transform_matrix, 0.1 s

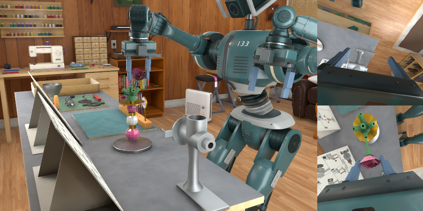R 527 -34 303, 0 -9 -100, -98 19 -1, 55. L 289 330 289, 20 0 -98, 0 100 0, 110. Base. Camera 1013 921 467, -50 -83 -25, -86 51 0
right matrix: -0.187 -0.982 -0.002 0.527 -0.979 0.187 -0.086 -0.034 0.085 -0.014 -0.996 0.303; gripper: 0.055
left matrix: -0.980 0.001 0.201 0.289 0.001 1.000 0.000 0.330 -0.201 0.000 -0.980 0.289; gripper: 0.110
base: 0.000 0.000 0.000

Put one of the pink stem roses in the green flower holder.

right matrix: -0.188 -0.982 -0.003 0.526 -0.979 0.187 -0.086 -0.041 0.084 -0.013 -0.996 0.298; gripper: 0.045
left matrix: -0.980 0.001 0.201 0.289 0.001 1.000 0.000 0.329 -0.201 0.000 -0.980 0.289
